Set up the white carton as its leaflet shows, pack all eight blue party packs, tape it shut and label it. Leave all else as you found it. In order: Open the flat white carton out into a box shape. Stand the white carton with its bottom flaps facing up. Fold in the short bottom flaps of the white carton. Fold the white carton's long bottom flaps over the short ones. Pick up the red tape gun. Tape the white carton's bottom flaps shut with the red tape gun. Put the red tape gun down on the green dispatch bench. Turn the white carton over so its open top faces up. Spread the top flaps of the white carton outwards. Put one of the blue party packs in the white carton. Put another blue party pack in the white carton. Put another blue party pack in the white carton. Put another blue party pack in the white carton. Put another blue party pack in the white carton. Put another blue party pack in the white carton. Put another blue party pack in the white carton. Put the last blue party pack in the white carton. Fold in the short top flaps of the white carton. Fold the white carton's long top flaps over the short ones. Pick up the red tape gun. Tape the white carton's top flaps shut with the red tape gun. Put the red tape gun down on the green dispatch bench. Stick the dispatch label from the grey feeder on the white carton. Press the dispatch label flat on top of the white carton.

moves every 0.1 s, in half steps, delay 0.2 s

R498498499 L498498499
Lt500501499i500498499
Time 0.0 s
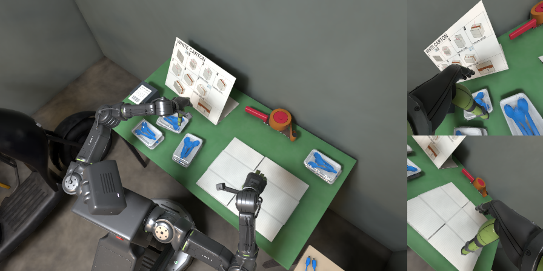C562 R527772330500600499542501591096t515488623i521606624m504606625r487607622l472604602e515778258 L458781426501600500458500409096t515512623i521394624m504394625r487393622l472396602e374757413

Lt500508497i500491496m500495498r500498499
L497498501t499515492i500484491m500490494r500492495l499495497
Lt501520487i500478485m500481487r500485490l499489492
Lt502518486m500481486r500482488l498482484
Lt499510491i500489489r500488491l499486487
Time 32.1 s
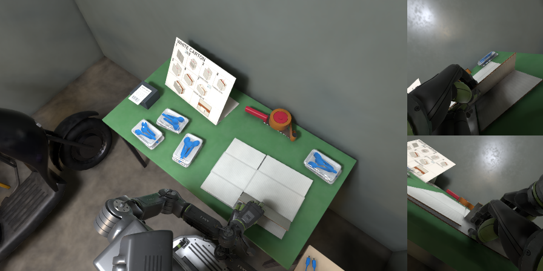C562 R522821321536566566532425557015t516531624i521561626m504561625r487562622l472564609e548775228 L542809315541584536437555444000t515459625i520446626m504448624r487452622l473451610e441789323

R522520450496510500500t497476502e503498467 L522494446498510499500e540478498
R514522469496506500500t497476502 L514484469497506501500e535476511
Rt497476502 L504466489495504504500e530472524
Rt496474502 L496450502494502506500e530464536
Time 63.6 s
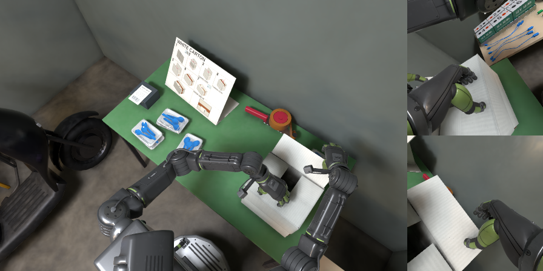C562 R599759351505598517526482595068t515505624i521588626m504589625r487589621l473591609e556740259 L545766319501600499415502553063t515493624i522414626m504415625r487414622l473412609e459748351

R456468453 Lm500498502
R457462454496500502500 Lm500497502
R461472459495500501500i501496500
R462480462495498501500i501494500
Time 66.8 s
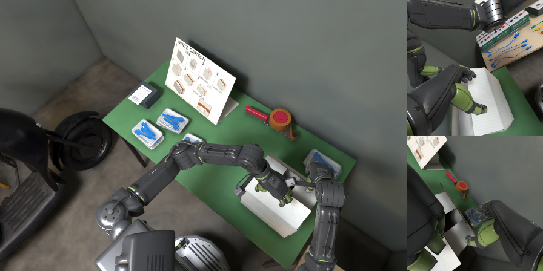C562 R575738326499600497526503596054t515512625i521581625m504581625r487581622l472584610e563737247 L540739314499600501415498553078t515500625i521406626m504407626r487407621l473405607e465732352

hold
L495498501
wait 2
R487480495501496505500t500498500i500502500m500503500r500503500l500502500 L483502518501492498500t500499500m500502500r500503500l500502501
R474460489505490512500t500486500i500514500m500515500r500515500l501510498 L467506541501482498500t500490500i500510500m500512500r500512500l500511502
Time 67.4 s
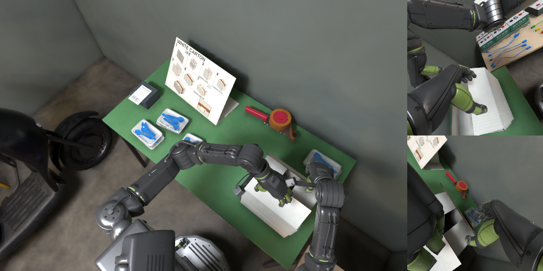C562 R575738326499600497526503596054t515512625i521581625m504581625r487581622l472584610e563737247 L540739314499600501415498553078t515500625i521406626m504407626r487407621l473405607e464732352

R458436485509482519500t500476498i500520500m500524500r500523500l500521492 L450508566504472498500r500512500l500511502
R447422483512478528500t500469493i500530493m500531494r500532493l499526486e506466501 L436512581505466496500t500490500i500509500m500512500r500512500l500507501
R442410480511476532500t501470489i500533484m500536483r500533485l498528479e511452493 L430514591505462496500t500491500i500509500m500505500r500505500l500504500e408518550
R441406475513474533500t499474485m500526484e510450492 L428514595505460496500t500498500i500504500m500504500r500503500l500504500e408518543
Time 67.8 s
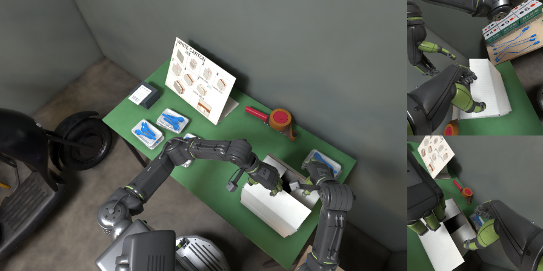C562 R569728324488599501517501599087t515496624i521597626m504599625r487599622l472599605e563735248 L533741324500600503408499539060t515492625i521415626m504417626r487417621l473416609e457735357

R441402475515472534500t497483488e505454496 L427514597505458496500t500498500i500504500e404516537
R440406476514472536500t499492493i500508494r500507494e502458501 L427518597505458496500t500497500i500502500r500501500e405520528
R440406476512474535500t501497495 L429516598506458494500t500494499i500504499m500502499
R438404475515474534500m500501499l499504496 L430520600506456497500t500497500i500502500m500501500
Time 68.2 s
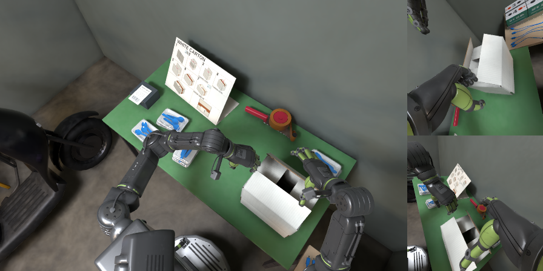C562 R556708319463593506498492600096t513466609i521626610m504629609r487627607l471619590e565725246 L518744345503600506401502510051t515487625i521421626m504422626r487421621l473420609e437739367

R437406477515472534500i500501499 L439528601506454497500
R439406478514472536500l499504496 L450540601507454495500t500501500i500499500
R439406478512474535500l499503496 L469556597507454495500
R440408476513474533500t500500501 L487568594506452494500
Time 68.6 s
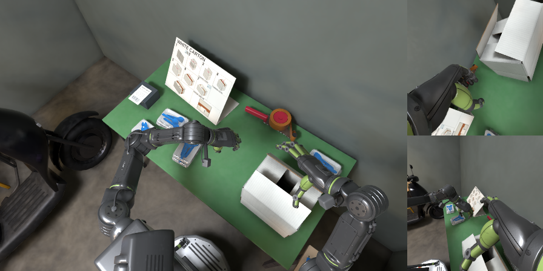C562 R542688314440580505481479596096t515464606i521630607m504631608r487631604l470622587e564719250 L504750367503599511403506476045t515483625i521423626m504423626r487422621l473420609e417742370

R445416479514474531500 L505578586506454494500
R451424481511476529500 L520584581506456497500
R461440484507484523500 L529588577506456497500
R473460487507490516500 L531588574507456495500
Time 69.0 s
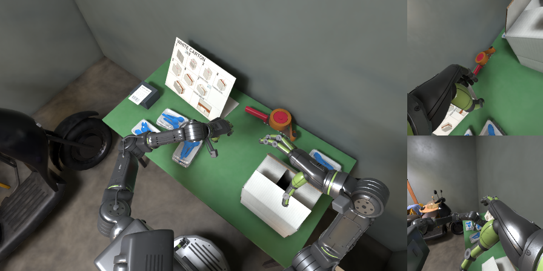C562 R529669310422563499470464588096t515464607i521630607m504631608r487631604l469625584e560714257 L502765388503599516417511445046t515484624i521423625m504423626r487422621l473420609e409749368

R487480490504494509500 L532590572507458495500
R494492494 L533586570507460495500
L532584568507460495500e566522478
L529574561507464495500
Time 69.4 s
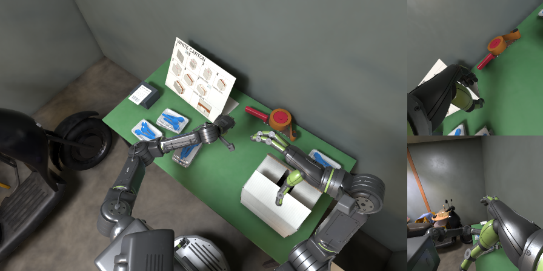C562 R524661308417555495467458585096t515464607i521630607m504631608r487631604l469625584e557713261 L508785405500598520439516422046t515484624i521423625m504423626r487422621l473420609e417757365

L522556545506472497500
L516538528504482498500
L509516512504490498500
L503502502
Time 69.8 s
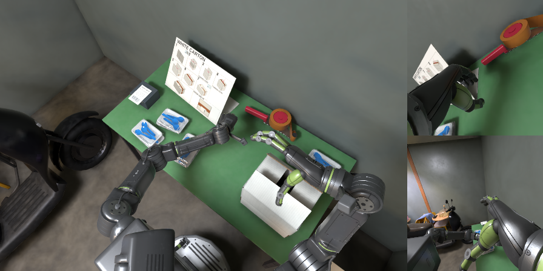C562 R524661308417555495467458585096t515464607i521630607m504631608r487631604l469625584e557713261 L513800417496597523460520411046t515484624i521423625m504423626r487422621l473420609e430760360

hold
hold
hold
hold
R499500497 L502498497
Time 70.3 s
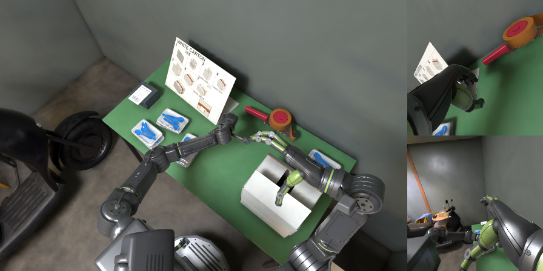C562 R524661308417555495467458585096t515464607i521630607m504631608r487631604l469625584e557713261 L514801419497597524462521410046t515484624i521423625m504423626r487422621l473420609e433761359

L505498496
hold
hold
hold
B501500499
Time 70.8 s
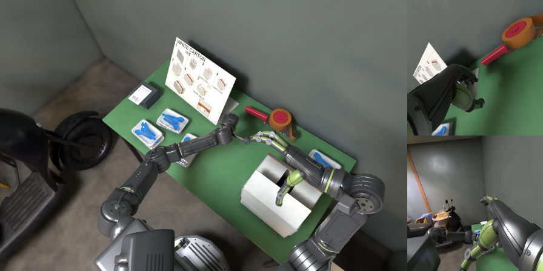C562 R524661308417555495467458585096t515464607i521630607m504631608r487631604l469625584e557713261 L515801418497597524462521410046t515484624i521423625m504423626r487422621l473420609e434761359

B507503496
B517507490
L501500503 B529512483
B538516477
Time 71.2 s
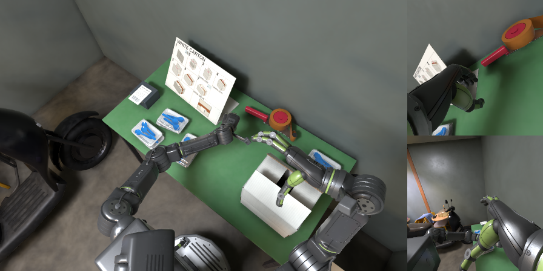C562 R525661308417555496468458585096t515464607i521630607m504631608r487631604l469625584e558713262 L516800419497597524462521410046t515484624i521423625m504423626r487422621l473420609e434761360

B544518474
B546519473
B545518474
B540516476
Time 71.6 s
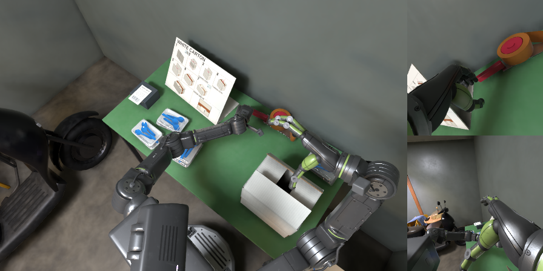C562 R537661321416555502474458587096t515464607i521630607m504631608r487631604l469625584e564713270 L536801431498597524455521413046t515484624i521423625m504423626r487422621l473420609e448761375

B533513480
L495494493500500500500 B522509486
B511504493
hold
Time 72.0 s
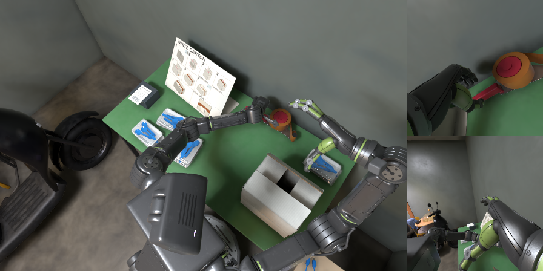C562 R548661331417555507480458589096t515464607i521630607m504631608r487631604l469625584e573713278 L554801441500597524450521416046t515484624i521423625m504423626r487422621l473420609e464761392

hold
hold
hold
hold
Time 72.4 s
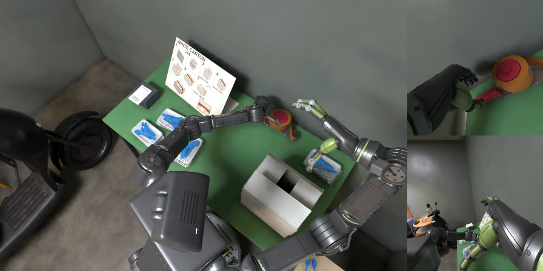C562 R548661330417555508480458589096t515464607i521630607m504631608r487631604l469625584e574713279 L555800441500597524449521417046t515484624i521423625m504423626r487422621l473420609e466761395

hold
hold
hold
hold
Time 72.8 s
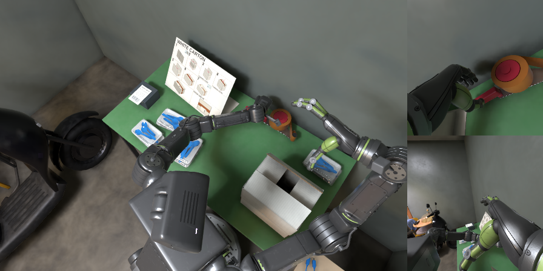C562 R549661331417555508481458589096t515464607i521630607m504631608r487631604l469625584e574713279 L556801441500597524449520416046t515484624i521423625m504423626r487422621l473420609e467761395

hold
Rt509505504i500501499
Rt538528510i502505497m500505501r500502500
Rt562562503i504509494m500510501r499503500l498500500
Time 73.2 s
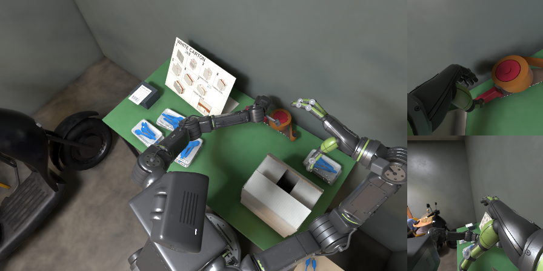C562 R549661331417555508481458589096t515464607i521630607m504631608r487631604l469625584e574713279 L556801441500597524449521417046t515484624i521423625m504423626r487422621l473420609e467761395

Rt559592483i505511492m500520494r497509497l494499501
Rt522604463i504507494m500517493r496509496l492498501
Rt485584462i502504496m500510495r496509494l493498501
Rt478547477i501502498
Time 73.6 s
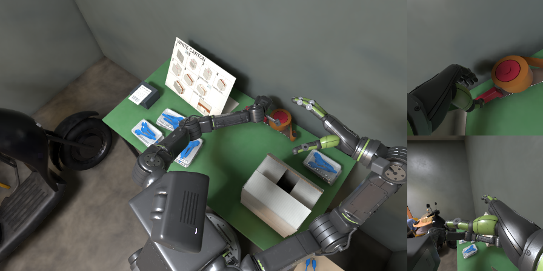C562 R549661331417555508481458589094t584535605i525640600m504647605r485638602l466624584e574713279 L556801441500597524449521417046t515484624i521423625m504423626r487422621l473420609e467761395

Rt482520490i500497503m500499502l498500500
Rt492505500i498478513m501486511r500495505l499499502
Rt497499503i497456514m501460517r502474515l502488510
Rt500496505i497452505m501445509r503452514l505467514
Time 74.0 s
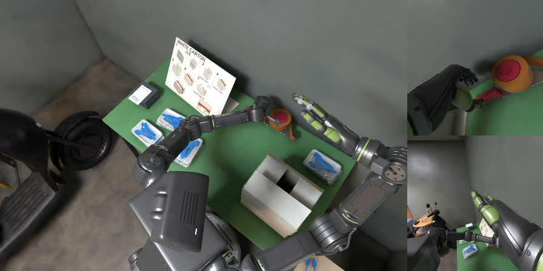C562 R549661331417555508481458589031t565600574i527641600m504652603r482644598l460623585e574713279 L556801441500597524449521417046t515484624i521423625m504423626r487422621l473420609e467761395

Rt504496503i498463496m500452499r504447503l506459508
Rt503497501i499480495m500472495r502462494l505462496
Ri500491497r501480494l503477494
Rt500499501i500495498m500493497r500492497
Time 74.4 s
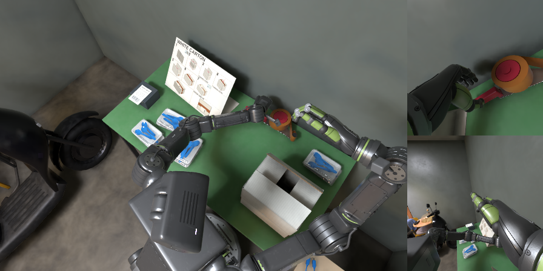C562 R549661331417555508481458589000t565597579i523585607m505591614r486586609l467580596e574713279 L556801441500597524449521417046t515484624i521423625m504423626r487422621l473420609e467761395

Rt500499501i500498498l501495498
L499512502
L500530507
L502546508
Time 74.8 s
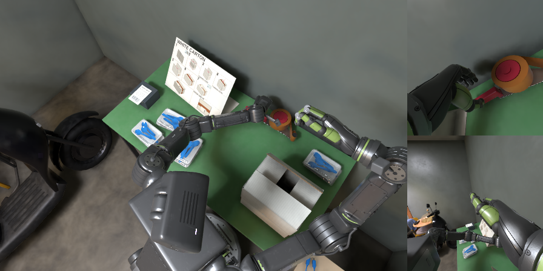C562 R549661331417555508481458589000t565596580i523580605m505584611r486579606l468569592e574713279 L556801441500597524449521417046t515484624i521423625m504423626r487422621l473420609e467761395

L502550508
L500548504
L499542502
L498534499
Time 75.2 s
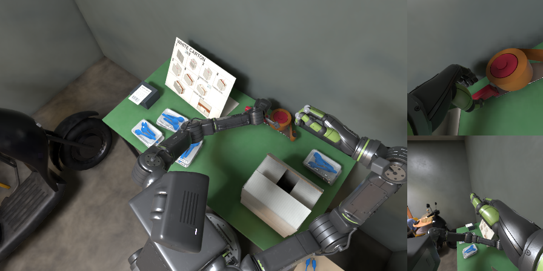C562 R549661331417555508481458589000t565595580i523580605m505584611r486578606l468568591e574713279 L557812444500597524449520416046t515484624i521423625m504423626r487422621l473420609e469763392

L497526498
L497516498
L499504497
hold
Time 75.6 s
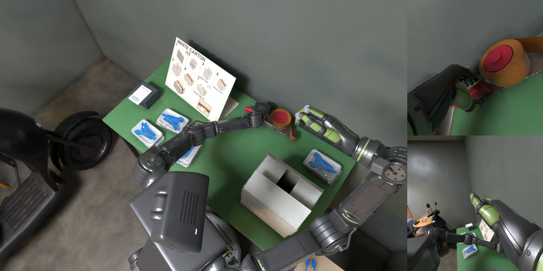C562 R549661331417555508481458589000t565595580i523580605m505584611r486578606l468568591e574713279 L556819444500597524449520416046t515484624i521423625m504423626r487422621l473420609e470765390

Lt500498500i500502500m500503500r500502500l500502500
Lt500495500i500505500m500506500r500505500l500504500
Ll500504500
Lt500495500i500505500m500506500r500505500l500504500
Lt500496500i500505500m500506500r500505500l500504500
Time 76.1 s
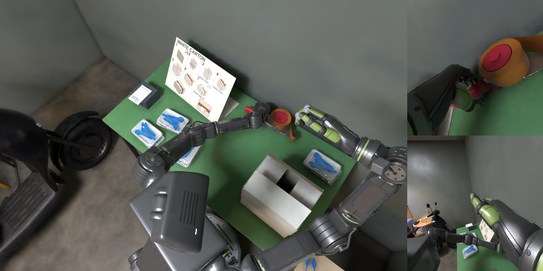C562 R549661331417555508481458589000t565595580i523580605m505584611r486578606l468568591e574713279 L557819444500597524449521416042t515482624i521425625m504426626r487424622l473422609e470765389

Lt500496500i500505500m500506500r500505500l500504500
Lt500496500i500505500m500506500r500505500l500504500
Lt500496500i500505500m500506500r500505500l500505500
Lt500496500i500505500m500506500r500505500l500505500
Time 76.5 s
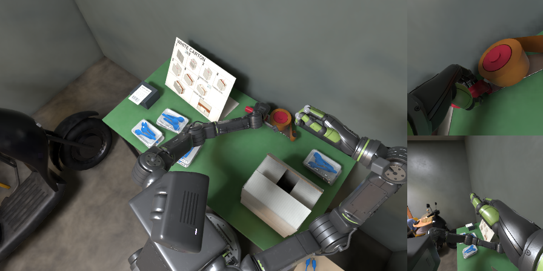C562 R549661331417555508481458589000t565595580i523580605m505584611r486578606l468568591e574713279 L557819444500597524449521416030t515477624i521431625m504433626r487430622l473427609e470765389

Lt500495500i500505500m500506500r500505500l500505500
Lt499500500i500505500m500501499r500505500l500505500
Li500505500r500505500l500505500
Li500506500r500500499l500505500
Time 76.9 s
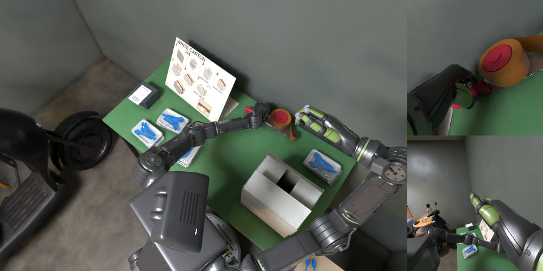C562 R549661331417555508481458589000t565595580i523580605m505584611r486578606l468568591e574713279 L557819444500597524449521417021t515474625i521437626m504439626r487436622l473432609e470765389

Lt500494499i500502499m500502499r500501500l499508500
Lt502479495i499507497m500505499r500502499
Lt503467488i499514494m500509497l500502499
Lt504461483i499518492m500510496r501504499l501503499
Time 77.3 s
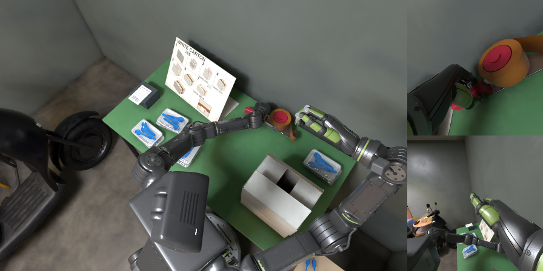C562 R549661331417555508481458589000t565595580i523580605m505584611r486578606l468568591e574713279 L557819444500597524449521417020t515475625i521441626m504439625r487438621l473439609e470765389

Lt503463484i499520492r501504499l502503499
Li498521491m501511495l501502500
hold
Lt501464484r500504499
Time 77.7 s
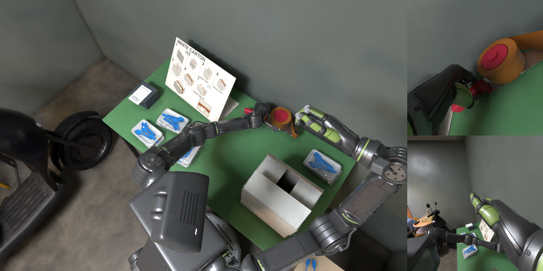C562 R549661331417555508481458589000t565595580i523580605m505584611r486578606l468568591e574713279 L557819444500597524449520417016t517471624i522440626m504440625r488440621l472441609e470765389

hold
hold
Li501522491l502502499
hold
L496496495
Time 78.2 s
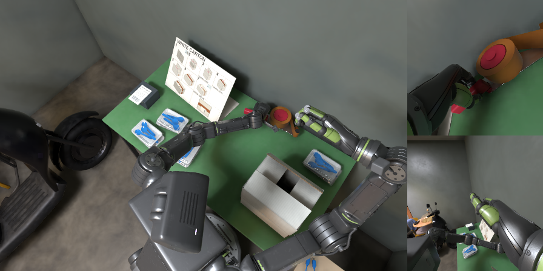C562 R549661331417555508481458589000t565595580i523580605m505584611r486578606l468568591e574713279 L557819444500597524449520417016t516471624i518439625m504440625r487441621l472441609e470765389

L492496490
L484496484t501465485m500511495l502500500
L477496475i503523490
L472496469
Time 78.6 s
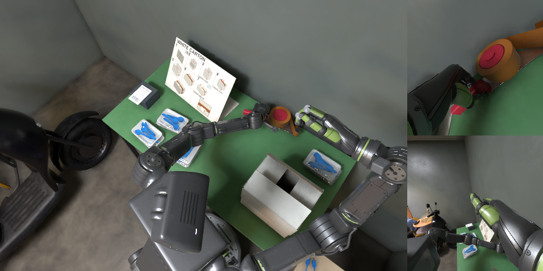C562 R549661331417555508481458589000t565595580i523580605m505584611r486578606l468568591e574713279 L556819442500597523449520416016t516471624i516439625m504440625r488441621l472442609e469766390

L467496465e463512508
L466496464e463510508
L467496462t499465485i504524490l499500500
L470496464
